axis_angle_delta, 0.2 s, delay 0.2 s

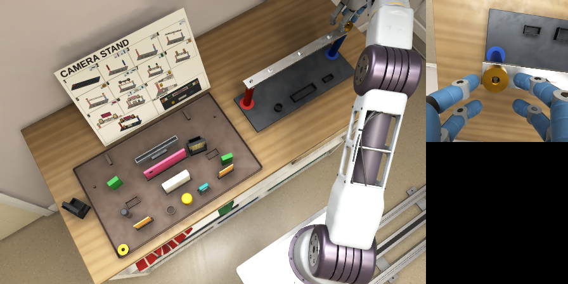R 823 -497 181, 1 1 -100, -15 99 1, 40, tips 18 -28 147, 18 28 147, -18 27 146, -18 -28 147. Camera 418 272 1097, 29 -19 -94, -54 -84 0

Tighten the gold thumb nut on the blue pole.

position: -0.3 0.7 -0.4; rotation: -0.02 -0.01 1.00 25.1; gripper: 4.0; thumb: 0.0 0.0 0.0; index: 0.0 0.0 0.0; middle: 0.0 0.0 0.0; ring: 0.0 0.1 0.0
